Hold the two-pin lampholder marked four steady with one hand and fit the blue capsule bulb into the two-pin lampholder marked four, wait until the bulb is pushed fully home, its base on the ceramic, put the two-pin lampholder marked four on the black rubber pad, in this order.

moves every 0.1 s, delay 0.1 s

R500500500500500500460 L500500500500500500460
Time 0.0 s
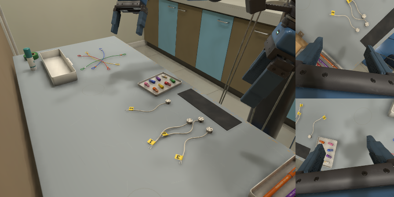C535 R479560435480582446411508546094e567532484 L550561342463593507539509592094e629532387

R502503499501495500460 L499502502497508500460
R505509498503488501460 L498505504493520499460
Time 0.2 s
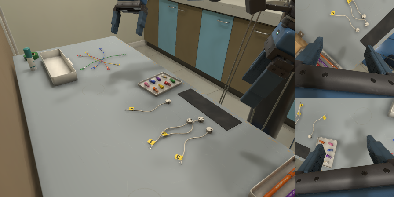C535 R479560435480582446411508545094e567532484 L550561342463593507540509591094e629532387

R507513497505484501500 L497507505491527499500
R507514497505482500500 L496507505490529500460
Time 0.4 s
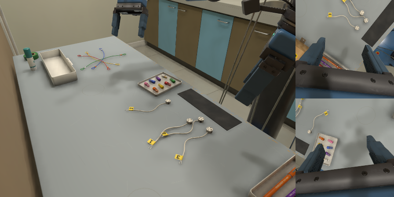C535 R481563435486583446407506535090e565532484 L549563343465594507556514582077e629532387

R507514497504481500460 L496508505490530500460
R508514497503481500460 L497508506491529499466
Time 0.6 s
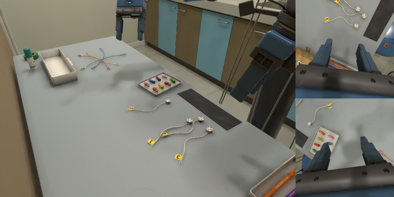C535 R482566434493585448403506522061e563531483 L549564344467594508573520566048e629532387

R508514497502481500463 L497508506491529499500
R508514497502481500500 L498508506491530500500
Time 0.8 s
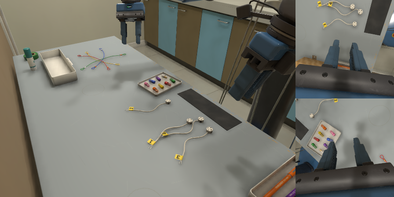C535 R484569433501586449400505507032e561531482 L548566346469595508585524546021e628532387

R508514497501481500500 L497507506492530500500
R508514497500481500500 L497508506492530500500
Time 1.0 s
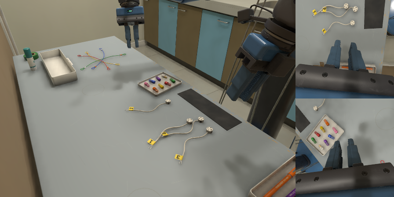C535 R486572432508587451400505493017e558530482 L547568347471595509593527524021e627532387

R507513497500481499500 L497508505492530500500
R507513497499481499500 L497507505493530500500
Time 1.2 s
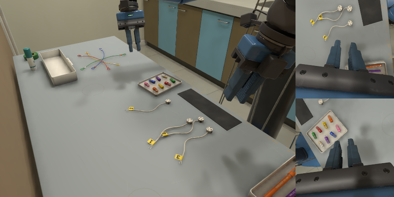C535 R487576432515587453403505478017e556529481 L547570348473596510596527500021e627532387

R508513497498481499500 L497507506493530500500
R508514497497481499500 L497507506493530500500
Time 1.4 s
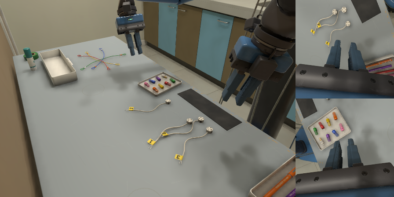C535 R489579431523586454407506464017e553528480 L546571349475596511593527477021e626532386

R507513497496481499500 L497508506493530500500
R508513497496482498500 L496507506494530501500
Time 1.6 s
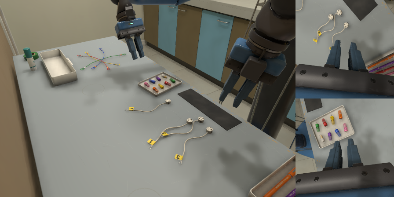C535 R491582430530585456413505451017e550527478 L545573351477597511585525455021e625532386

R508513497496482498500 L497508505494530501500
R507512497495482498500 L497508505494531501500
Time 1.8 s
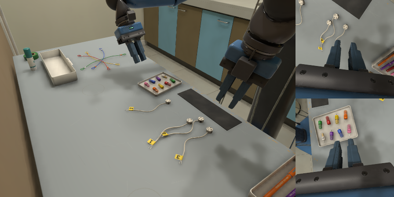C535 R492585429538583458421505439017e547525477 L544575352479597511572523435021e624531386

R507511498494483498500 L497508506495531501500
R507511498494485498500 L496507506495531501500
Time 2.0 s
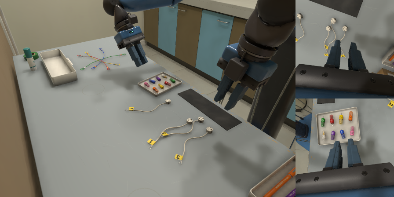C535 R494588428545580460430503428017e543523475 L544577353481597512555521419021e623531386

R504507498496490499500 L497507505495530501500
R502502499 L497507505496530501500
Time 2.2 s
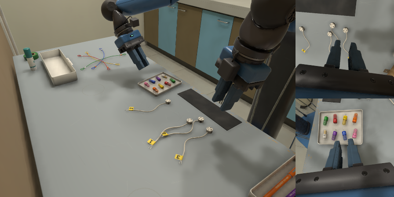C535 R495590428550578462438501421017e539521474 L543579354483598512534518408021e622531386

L497507506496531501500
R500500501500500500500 L497507506496531501500
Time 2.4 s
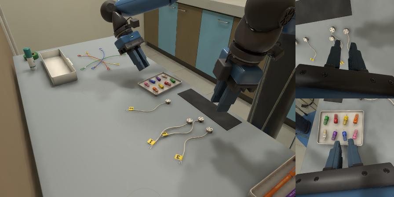C535 R495590428550578462440500420017e538520473 L542580356485598513512515402021e621531386

L497507506497530502500
L497508506497531502500
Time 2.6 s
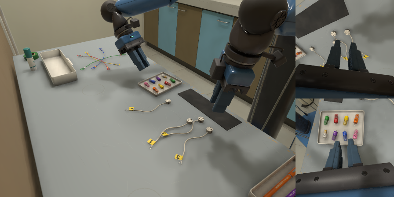C535 R495590428550578462440500420017e538520474 L542582357488598514488512401021e620530386

L497508506497531502500
L497507505498531502500
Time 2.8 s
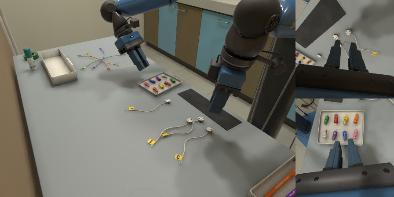C535 R495590428550578462440500420017e538520474 L541584358489598514465510407021e619530386

L497507505498531502500
L497507506498530502500
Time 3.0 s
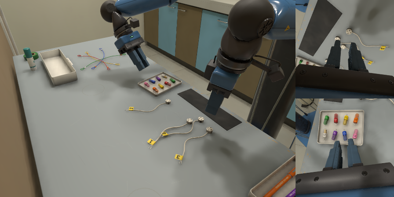C535 R495590428550578462440500420017e538520474 L540586359491598515444508418021e618530385

L497507506498531502500
L497507505499531502500
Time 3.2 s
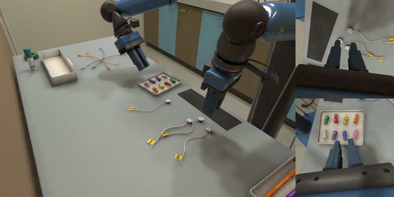C535 R495590428550578462440500420017e538520474 L540587361494599516426506433021e616529385

L497508505499530502500
L497508506499531503500
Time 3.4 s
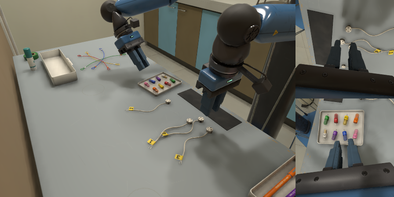C535 R495590428550578462440500420017e538520474 L539589362496599516412504452021e615529385

L497507506500531503500
L497507506500531503500
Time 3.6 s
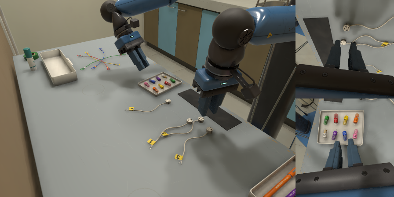C535 R495590428550578462440500420017e538520474 L538591363498599517403502474021e613528385

L498505504500523502500
hold
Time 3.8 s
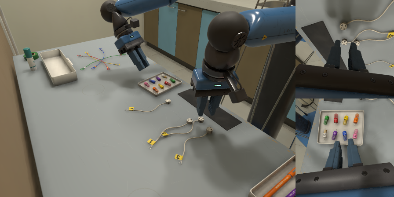C535 R495590428550578462440500420017e538520474 L538593365500599517400500496021e612528385

L499500500
L500500500500500500500
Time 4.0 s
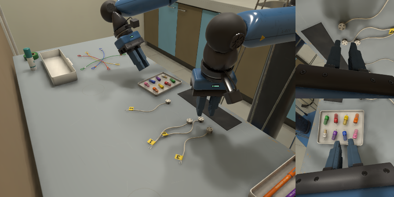C535 R495590428550578462440500420017e538520474 L537593365500599517400500500021e611528385

hold
hold
R503502498499500499500 L500503501
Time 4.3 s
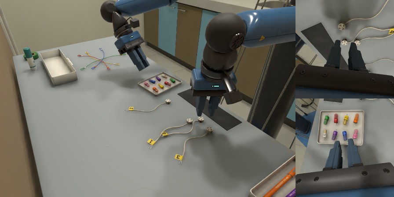C535 R495590428550578462440500420017e538520474 L538593365500599517400500501021e611527385

R507507495497500496500 L500508501
R510511493496500495500 L499512501500501500500
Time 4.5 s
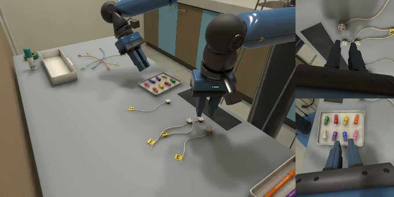C535 R496591427551576461440500420017e538520473 L537594365500599517400500501021e611527385

R511513492496500495500 L499514501
R510513492497500496500 L500514501500501500500
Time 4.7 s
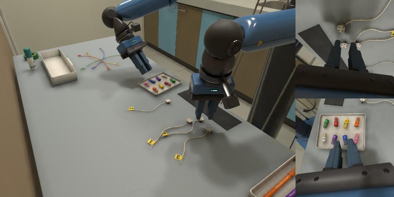C535 R498594426554573459440500420017e536519473 L537597365500599517400500501021e610527384

R509512494 L500512500
R507509495 L500509500
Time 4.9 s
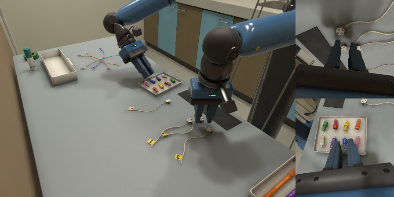C535 R500597424557571457440500420017e534517471 L537600365501598517400500502021e610527384

R506507496 L501507500
R504503498 L501504501
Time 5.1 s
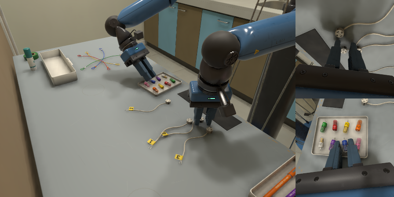C535 R502599423556571457440500420017e534516471 L537602365501598517400500502021e609527384

R502501500
hold
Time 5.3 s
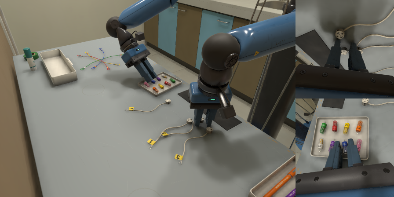C535 R503599422556571457440500420017e534517470 L537603365501598517400500502021e609527384

hold
R500500500500500500494 L500500500500500500494
L500500499
R500498500
